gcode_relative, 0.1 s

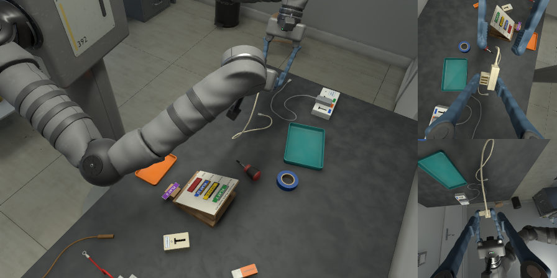R 580 70 270, 0 77 -64, -100 0 0, 50. L 590 148 220, 0 -47 -88, -100 0 0, 34. Camera 712 -576 792, -26 59 -77, 91 41 1

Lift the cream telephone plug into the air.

T2 G91 G1 X0.0 Y0.0 Z0.0 A0.0 B0.0 C0.0 S0.0
